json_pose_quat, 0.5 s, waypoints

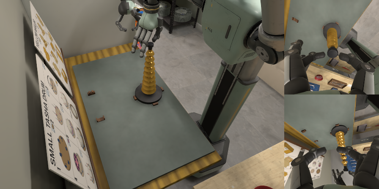R 477 -267 1156, 10 52 -85, -98 19 1, 24, tips 0 -22 129, 23 102 129, 0 20 130, -23 102 129. L 454 -34 1216, 0 0 -100, -87 -49 0, 33, tips 0 27 129, 23 -81 144, 0 -23 130, -23 -81 143. Base. Camera 731 629 1680, -23 -63 -74, -94 34 0
{"right": {"position": [0.477, -0.267, 1.156], "rotation": [0.210, -0.610, 0.743, 0.178], "gripper": 0.024, "thumb": [0.000, -0.022, 0.129], "index": [0.023, 0.102, 0.129], "middle": [0.000, 0.020, 0.130], "ring": [-0.023, 0.102, 0.129]}, "left": {"position": [0.454, -0.034, 1.216], "rotation": [0.001, 0.864, -0.504, 0.002], "gripper": 0.033, "thumb": [0.000, 0.027, 0.129], "index": [0.023, -0.081, 0.144], "middle": [0.000, -0.023, 0.130], "ring": [-0.023, -0.081, 0.143]}, "base": [0.000, 0.000, 0.000]}

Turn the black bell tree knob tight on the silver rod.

{"right": {"position": [0.476, -0.267, 1.157], "gripper": 0.025, "index": [0.023, 0.103, 0.129], "middle": [0.000, 0.020, 0.131]}, "left": {"position": [0.424, 0.030, 1.246], "gripper": 0.040, "thumb": [0.000, 0.030, 0.129], "index": [0.023, -0.101, 0.131], "middle": [0.000, -0.028, 0.130], "ring": [-0.023, -0.101, 0.130]}, "base": [0.000, -0.001, 0.000]}
